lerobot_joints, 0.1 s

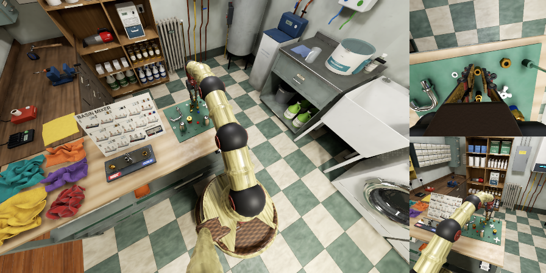R joints 5 59 11 45 0 65 -5, 842 -65 41, -1 0 -100, 0 -100 0, 18. Torso joints 245. Base. Camera 44 165 860, 46 -19 -87, -38 -93 0
{"j1.pos": 4.7, "j2.pos": 59.5, "j3.pos": 11.3, "j4.pos": 44.5, "j5.pos": 0.2, "j6.pos": 64.8, "j7.pos": -4.7, "grip.pos": 13, "t1.pos": 245.5, "forward.pos": 0.0, "left.pos": 0.0, "turn_left.pos": 0.0}

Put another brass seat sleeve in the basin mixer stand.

{"j1.pos": 4.5, "j2.pos": 58.1, "j3.pos": 11.6, "j4.pos": 45.5, "j5.pos": 0.2, "j6.pos": 64.9, "j7.pos": -4.5, "grip.pos": 8, "t1.pos": 245.5, "forward.pos": 0.1, "left.pos": 0.1, "turn_left.pos": 0.0}
